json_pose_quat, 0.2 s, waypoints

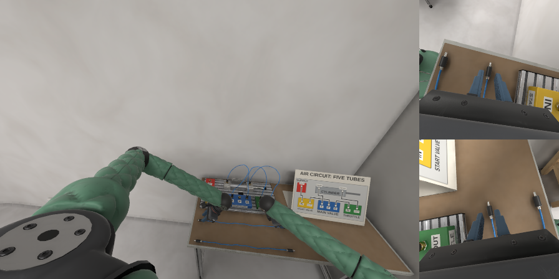R 728 -94 45, 23 -49 -84, -90 -43 0, 24. L 530 318 45, -24 49 -84, 90 43 0, 24. Base. Camera 142 48 907, 73 43 -53, 50 -86 0
{"right": {"position": [0.728, -0.094, 0.045], "rotation": [0.151, 0.811, -0.512, 0.240], "gripper": 0.024}, "left": {"position": [0.530, 0.318, 0.045], "rotation": [0.241, -0.511, -0.811, -0.150], "gripper": 0.024}, "base": [0.000, 0.000, 0.000]}

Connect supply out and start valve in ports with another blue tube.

{"right": {"position": [0.733, -0.106, 0.026], "rotation": [0.180, 0.796, -0.502, 0.285]}, "left": {"position": [0.525, 0.329, 0.025], "rotation": [0.284, -0.504, -0.795, -0.183]}}
